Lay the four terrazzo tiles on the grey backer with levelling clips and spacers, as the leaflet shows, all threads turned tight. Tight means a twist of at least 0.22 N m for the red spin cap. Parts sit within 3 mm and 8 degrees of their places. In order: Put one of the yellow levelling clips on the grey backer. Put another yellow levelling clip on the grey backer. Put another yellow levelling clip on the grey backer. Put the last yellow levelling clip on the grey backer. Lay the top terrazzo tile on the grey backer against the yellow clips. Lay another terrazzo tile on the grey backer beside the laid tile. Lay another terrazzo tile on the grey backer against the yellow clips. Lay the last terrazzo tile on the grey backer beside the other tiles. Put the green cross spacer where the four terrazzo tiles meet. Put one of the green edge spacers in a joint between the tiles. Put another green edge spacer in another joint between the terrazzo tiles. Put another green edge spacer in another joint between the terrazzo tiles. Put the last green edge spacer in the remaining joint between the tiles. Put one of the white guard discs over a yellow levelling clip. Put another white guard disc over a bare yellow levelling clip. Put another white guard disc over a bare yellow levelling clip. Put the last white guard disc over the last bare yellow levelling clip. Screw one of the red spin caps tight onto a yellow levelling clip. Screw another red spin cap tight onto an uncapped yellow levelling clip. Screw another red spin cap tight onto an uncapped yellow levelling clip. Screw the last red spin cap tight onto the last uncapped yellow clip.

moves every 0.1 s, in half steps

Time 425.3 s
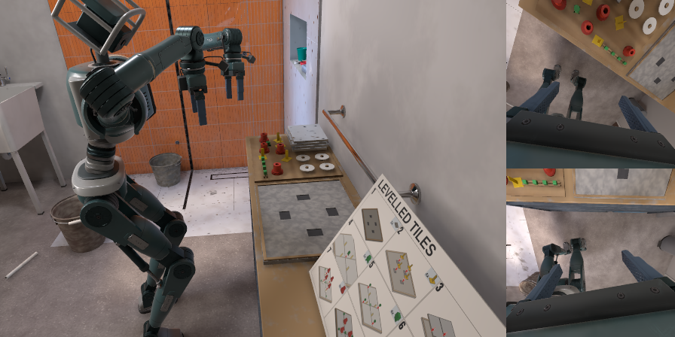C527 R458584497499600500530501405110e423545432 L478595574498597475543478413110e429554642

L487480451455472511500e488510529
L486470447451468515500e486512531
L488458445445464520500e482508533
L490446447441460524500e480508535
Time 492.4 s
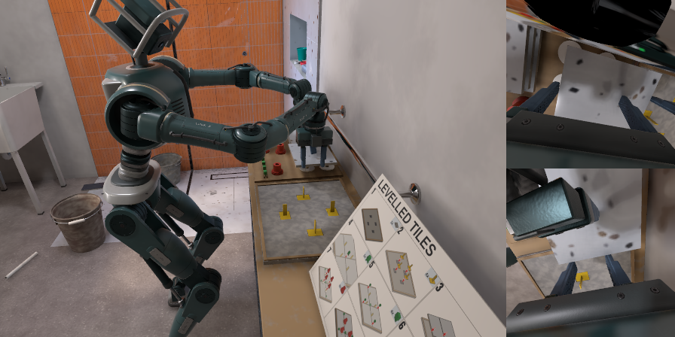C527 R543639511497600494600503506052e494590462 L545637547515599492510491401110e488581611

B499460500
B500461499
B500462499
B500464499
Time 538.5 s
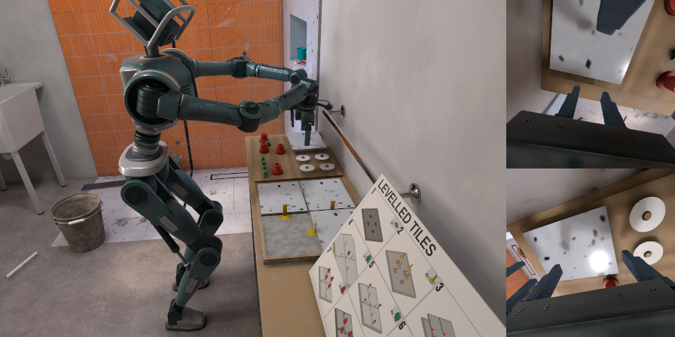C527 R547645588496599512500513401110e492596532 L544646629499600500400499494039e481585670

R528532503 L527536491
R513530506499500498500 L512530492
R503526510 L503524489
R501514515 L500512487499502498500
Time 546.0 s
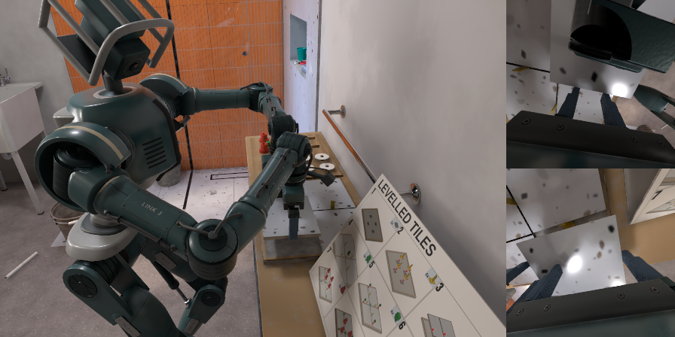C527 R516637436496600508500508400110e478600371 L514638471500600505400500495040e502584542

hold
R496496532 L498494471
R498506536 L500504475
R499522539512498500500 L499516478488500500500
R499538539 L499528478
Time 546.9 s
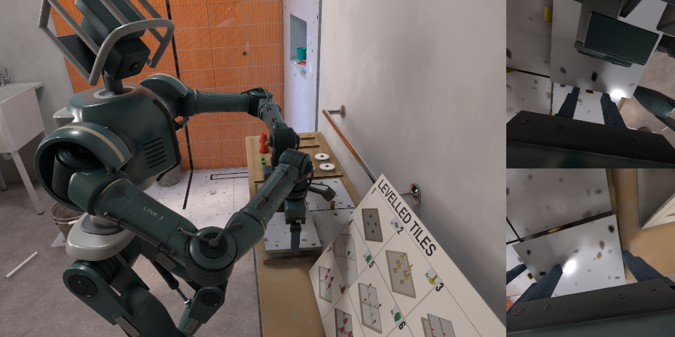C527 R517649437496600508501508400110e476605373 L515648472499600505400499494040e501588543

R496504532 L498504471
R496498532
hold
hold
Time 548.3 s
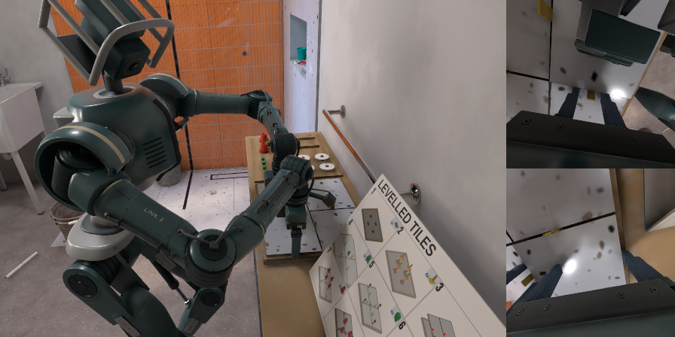C527 R518653437496600508501508400110e476607373 L515652473499600505400499494040e501590543

hold
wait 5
E507500
E528501
E559503
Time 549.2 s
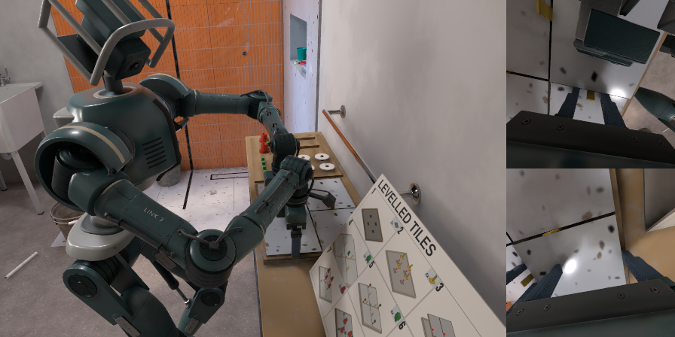C527 R518653437496600508501508400110e476607373 L515652473499600505400500494040e501590543

E593504
E622505
E641506
E648506
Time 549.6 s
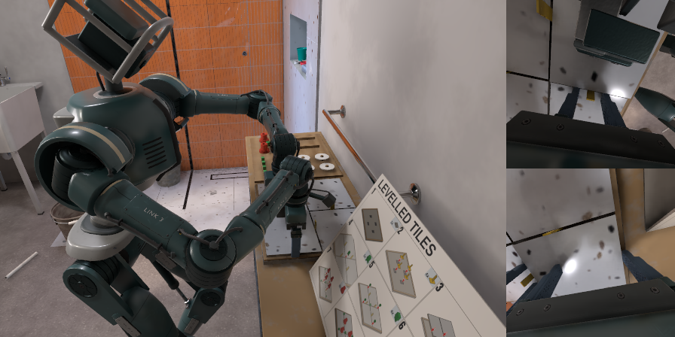C527 R518653437496600508501508400110e476607373 L515652473499600505400499494040e501590543

E642506
E624505
E595504
E559503
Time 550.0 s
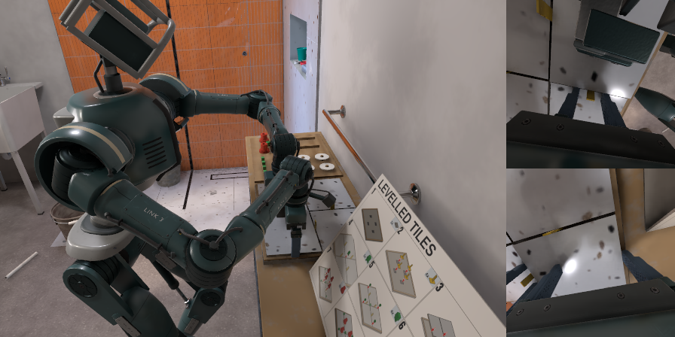C527 R518653437496600508501508400110e476607373 L515652473499600505400500494040e501590543

hold
hold
hold
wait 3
R497494522508500499500 L499496477491502499500
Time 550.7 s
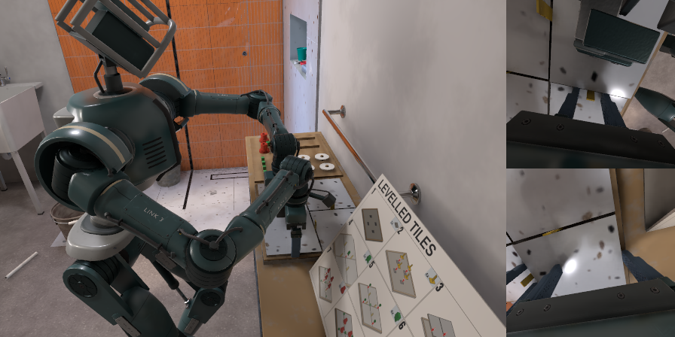C527 R518653437496600508501508400110e476607373 L515652473499600505400500494040e501590543

R497496515506500499500 L500496483494502498500
R499496509504500501500 L501498488496500499500
R499498504504500501500 L500500493497500500500
R500496500503500500500 L501500496
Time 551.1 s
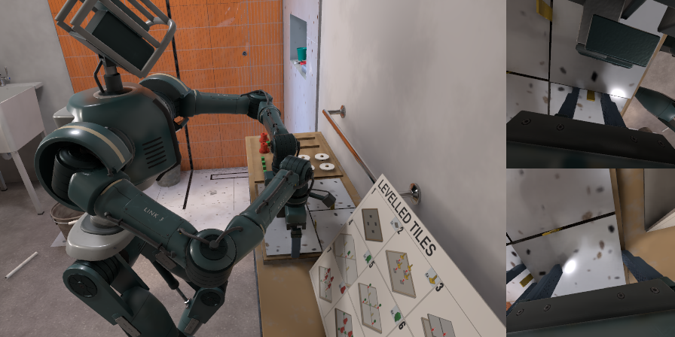C527 R518653437496600508502508400110e476607373 L515652473499600506400499494039e501590543

R501496496 L501500498498500499500
R501492496500502500500 L500498503
R500486497 L500492507
R498474499 L500478507
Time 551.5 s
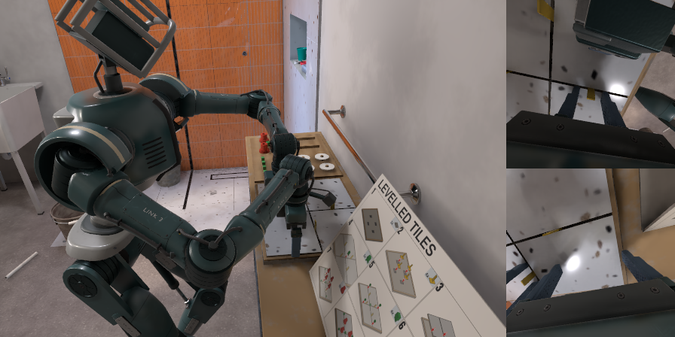C527 R518651436496600508501508400110e476606373 L515651473500600505400500494039e500590544

R498462499 L498462506500500500496
R495448494 L499444509
R487438484 L499436519
R469450461497498500500e489466456 L497450547499502502500
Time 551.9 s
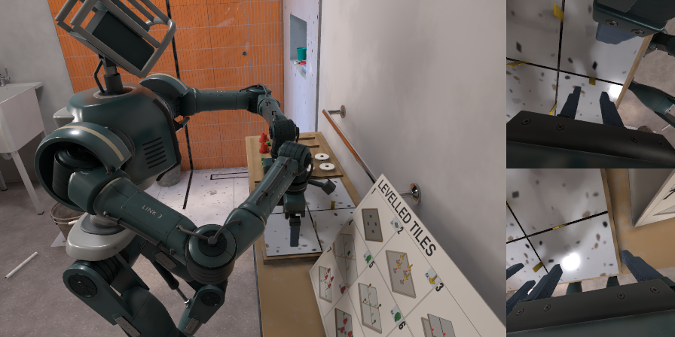C527 R517643436496600508501508400110e477602371 L515643475500600505400500494035e500585546

R453468438e472464432 L494472574499504502500
R441484424497500500500e456474420 L494490596500506500500
R437486416497500500500 L494496606500506500500
R433488414494500501500 L493500610500506500500e434488590
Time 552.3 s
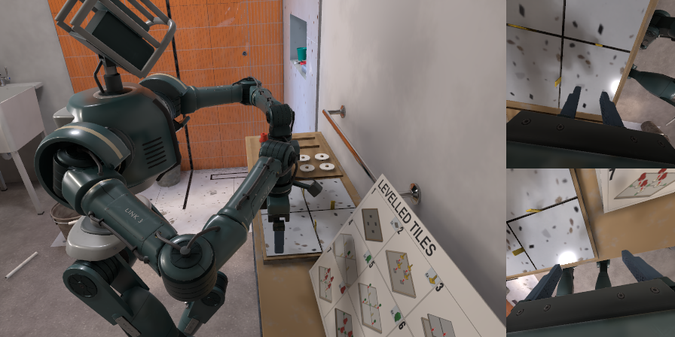C527 R505636420497600506502506400110e468597355 L514637494500600504400500498035e491583563

R435488412494500501500 L493502610500506500500e426484587
R435490412494500501500 L493502610500508500500
R435488412 L493502610500508500500
R436488413496500499500 L493500610500506500500
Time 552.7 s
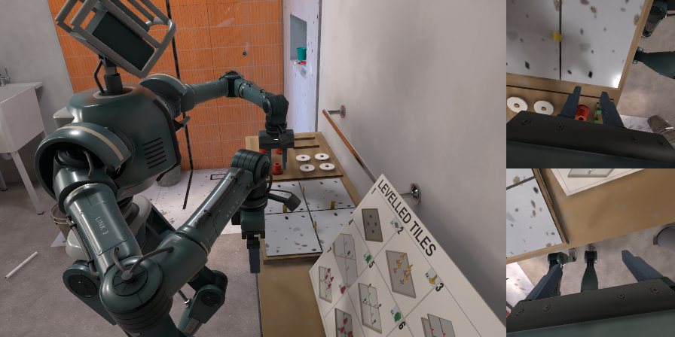C527 R492633402497600503502503400110e452594340 L513637517500600503400500503035e475580580

R436488413494500501500 L493500610500506500500
R440488419494500501500 L494500609498506499500
R444490426 L495502611498506499500
R459492444497500500500 L495502611500506500500
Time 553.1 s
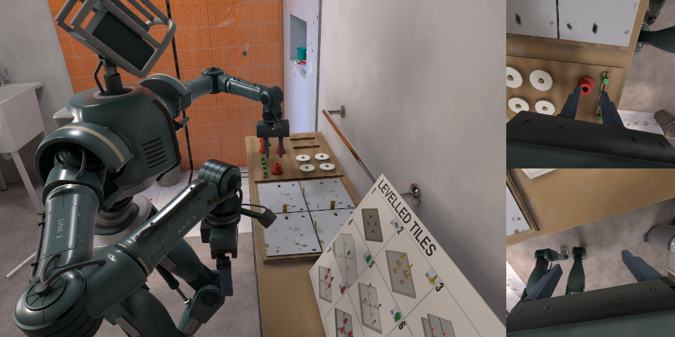C527 R479630385497600500501500400110e431588330 L511638540500600502400500507035e456579590

R473494462 L493502610500506500500
R484498477497500500500 L493500610500508500500
R491498489 L493500610500508500500
R496498495 L493500610501506498500
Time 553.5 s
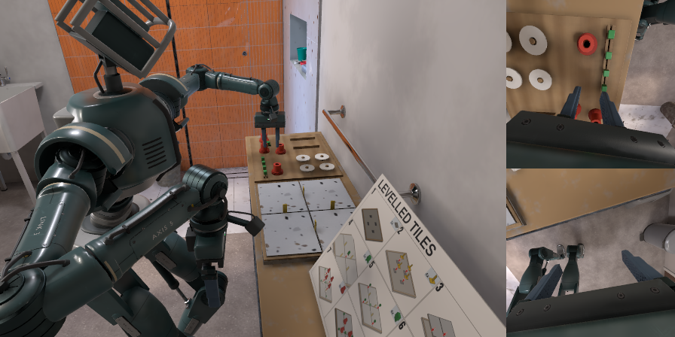C527 R475629380497600499502499400110e424585328 L510638563500600501401499513035e442576594

L495502611501506498500
L493500610500506500500
L493500610500508500500
L494502603500506500500
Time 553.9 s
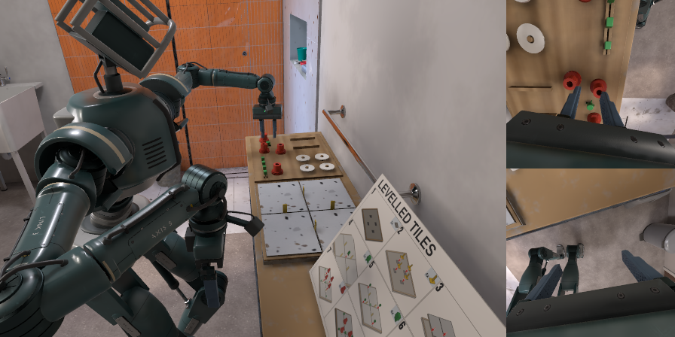C527 R474629379497600499502499400110e423585328 L508638586500600500401500517035e434574595

L494504591500506500500e489504502
L496508565
L497514542
L499522522501502498500
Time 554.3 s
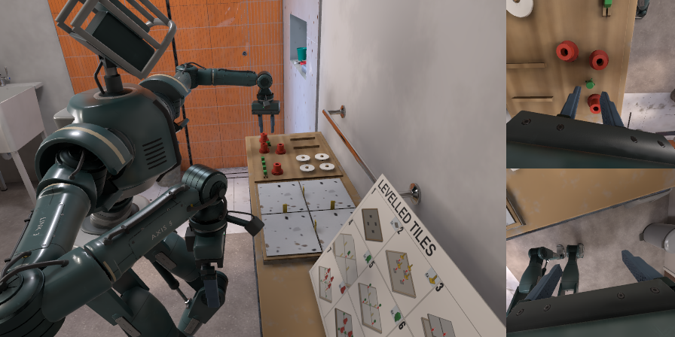C527 R474629379497600499501499400110e423585328 L507639601500600500402500520035e433575595

L499528512
L499522504
L502512501
L501506498
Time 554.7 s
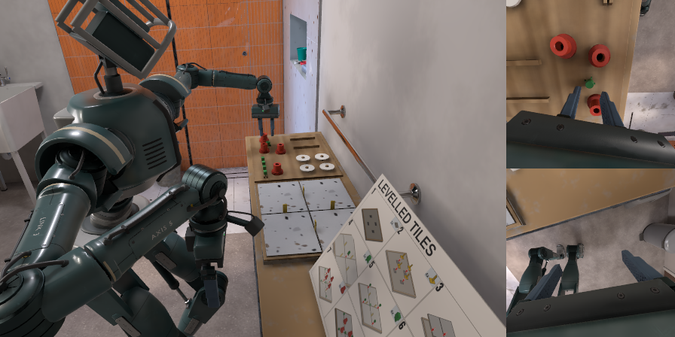C527 R474629379497600499501499400110e423585328 L507644602501600500402501521035e433575595

hold
hold
hold
hold
L501516496502510501500
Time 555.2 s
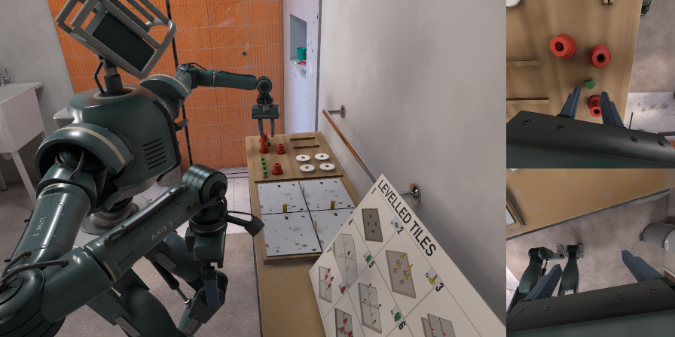C527 R474629379497600499501499400110e423585328 L507644602501600500402501521035e433575595

L503532492500518503500
L503538492499516502500
L502534497500506500500
L500524500
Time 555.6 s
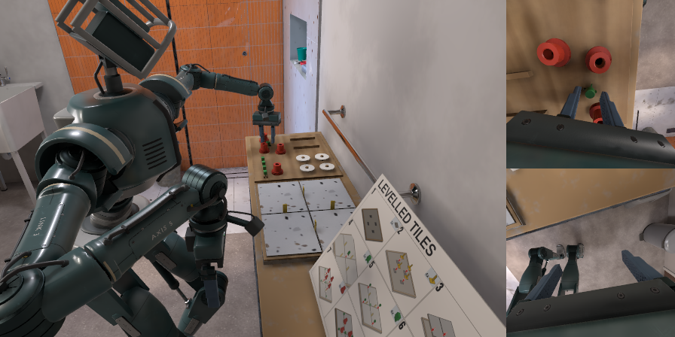C527 R474629379497600499501499400110e423585328 L508652601499600500405499530035e436576595

L500514500
hold
hold
L500500500500500500473
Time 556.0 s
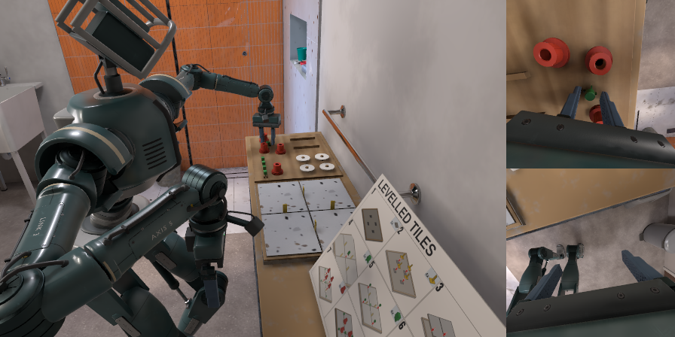C527 R474629379497600499501499400110e423585328 L508653601499600500404499530035e436576595

hold
hold
hold
hold
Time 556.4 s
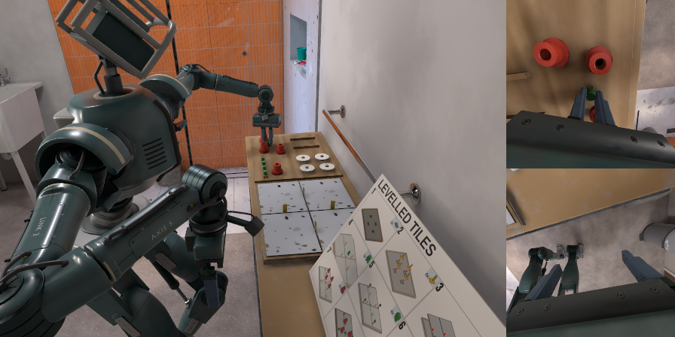C527 R474629379497600499501499400110e423585328 L508653601499600500404499530016e436576595

hold
L500496500
L500482500
L500462500
L501438496
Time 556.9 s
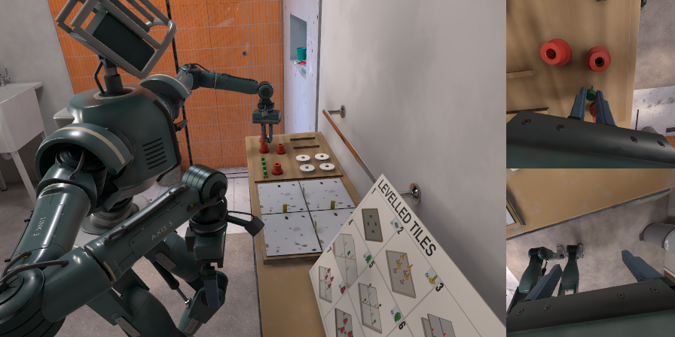C527 R474629379497600499501499400110e423585328 L508649601500600500404499530016e435575595

L502424490
L506436467500498500500
L511458442500494500500
L517482414499492502500
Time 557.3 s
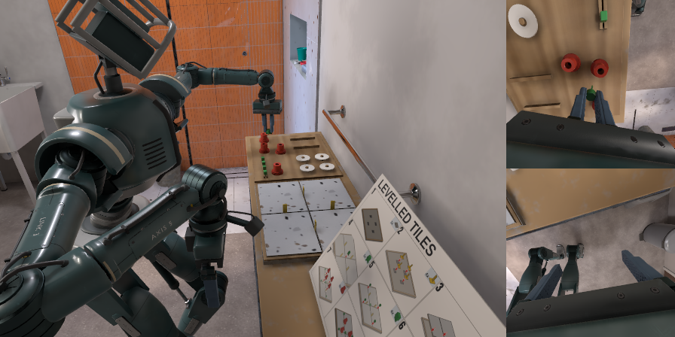C527 R474629379497600499501499400110e423585328 L509636592500600501404500527016e434575595

L521494397497492500500
L522502388497492500500
L522502388500492500500
L522502388500492500500
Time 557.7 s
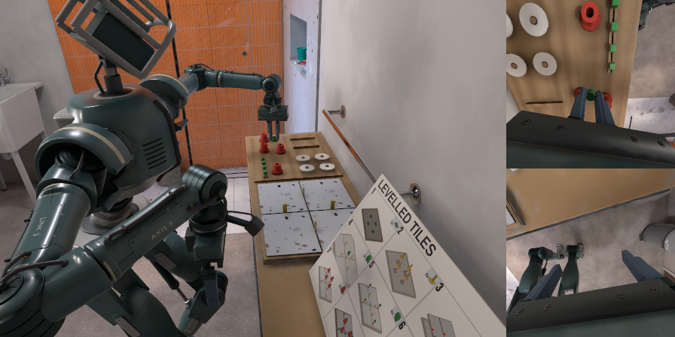C527 R474629379497600499501499400110e423585328 L514636569500600501402500521016e442576594

L522500388497492500500e561508487
L521502390497490500500e566506483
L521502390499490502500e571506479
R500502500 L522502388500492500500e576510472
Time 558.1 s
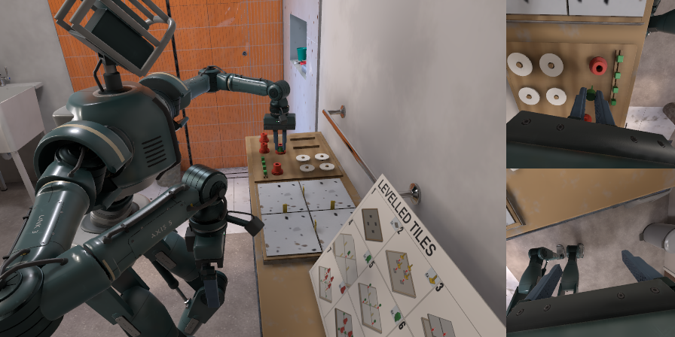C527 R474629379497600499501499400110e423584328 L518636546499600500401499515016e455578590

L524500390500492500500e579510465
L522500388500492500500e582508457
L521500390497490500500e578508452
L521502390497490500500e578506445
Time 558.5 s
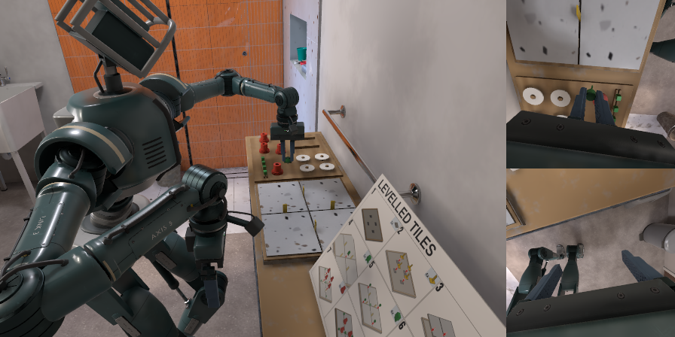C527 R475629379497600499501499400110e423585328 L523636523500600500400500508016e472580582

L523502391500492500500
L522500388500492500500
L522500388498492499500
L521502390498490499500
